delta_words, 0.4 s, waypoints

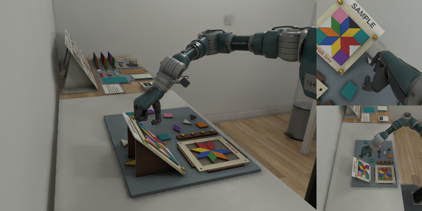R -30 401 817, -2 100 -6, -84 -5 -54, 21, tips 17 22 107, 17 72 108, 6 44 74, -10 40 66, -22 39 59. Base. Camera 1287, 1 37 93, 100 -2 0

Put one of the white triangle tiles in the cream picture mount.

R left 71 down 32 near 23 tipaway 3 cw 12 tipright 1 open 1t500500500i500499500m499500500r500500500l501500499 B500500500
